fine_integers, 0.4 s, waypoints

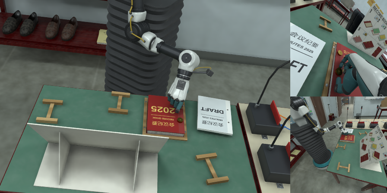R 425 -414 23, 1 0 -100, 24 -97 0, 17, tips 11 24 106, 18 68 107, 7 43 64, -9 42 57, -22 41 52. Base. Camera 765 -1425 991, -34 67 -66, 84 53 11
42455,-41355,2292,-31168,-3763,-96,1705,1093,2374,10611,1769,6819,10700,663,4339,6428,-911,4210,5683,-2184,4051,5165,0,0,0

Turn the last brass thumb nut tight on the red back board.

42499,-41515,2174,-29363,-11085,-77,1251,1697,2757,10616,1734,6552,10794,663,4339,7428,-1011,4010,6583,-2084,3951,5965,0,0,-1
